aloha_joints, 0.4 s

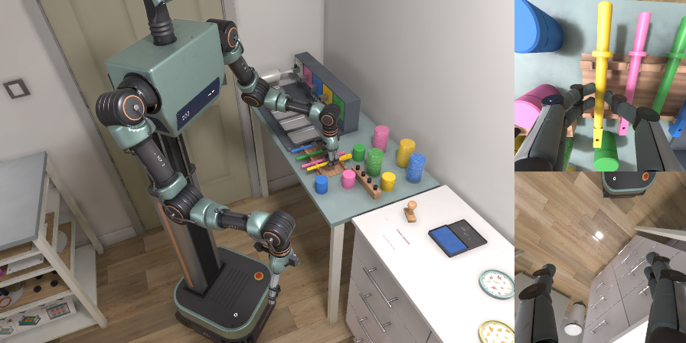R joints 17 1 86 1 -103 -90, 509 -247 988, 0 0 -100, 0 100 0, 126, tips 0 -75 146, 12 74 147, -12 74 147. L joints -1 26 85 26 -84 -45, 410 402 898, 0 0 -100, -74 68 0, 9, tips 0 13 145, 12 -13 147, -12 -13 146. Torso joints 931. Base. Camera 828 -782 1976, -42 62 -66, 87 47 -10
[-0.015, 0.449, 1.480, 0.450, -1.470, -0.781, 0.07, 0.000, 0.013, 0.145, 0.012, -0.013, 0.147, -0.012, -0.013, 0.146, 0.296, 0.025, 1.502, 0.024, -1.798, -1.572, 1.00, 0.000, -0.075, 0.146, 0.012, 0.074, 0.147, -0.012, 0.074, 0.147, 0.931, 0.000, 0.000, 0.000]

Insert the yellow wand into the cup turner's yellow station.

[-0.124, 0.680, 1.585, 0.677, -1.455, -0.843, 0.00, 0.000, -0.008, 0.135, 0.012, 0.003, 0.139, -0.012, 0.003, 0.139, 0.298, 0.025, 1.497, 0.026, -1.796, -1.573, 1.00, 0.000, -0.075, 0.146, 0.012, 0.074, 0.147, -0.012, 0.074, 0.147, 0.931, 0.000, 0.000, 0.000]
